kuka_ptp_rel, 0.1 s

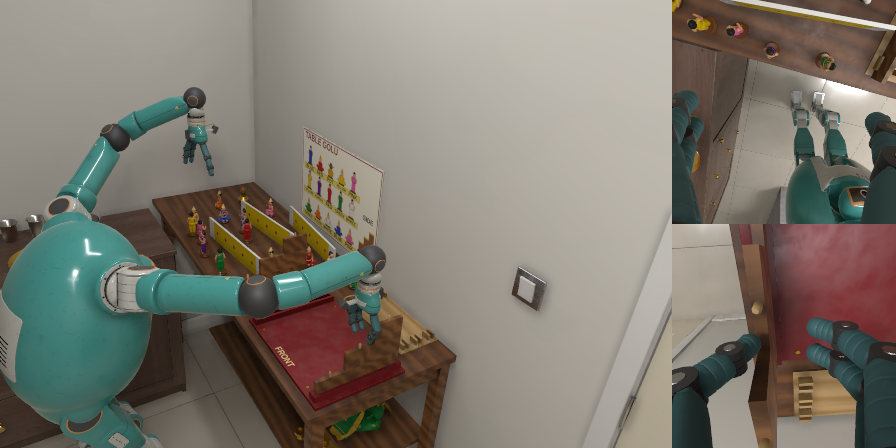R joints 92 90 -73 59 103 -93 -86, 497 -587 1011, 3 3 -100, 22 98 3, 36, tips 0 -27 145, 12 26 146, -12 26 147. L joints 131 64 -77 71 -67 115 -49, 504 233 1236, 0 0 -100, 0 -100 0, 126, tips 0 75 145, 12 -74 147, -12 -74 147. Torso joints 450. Base. Camera -378 -1313 1907, 64 62 -45, 72 -69 5

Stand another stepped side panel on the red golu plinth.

R: PTP_REL {A1 0.35, A2 0.19, A3 0.74, A4 4.20, A5 -0.07, A6 -0.13, A7 4.18}
R: GRIP(35.6)
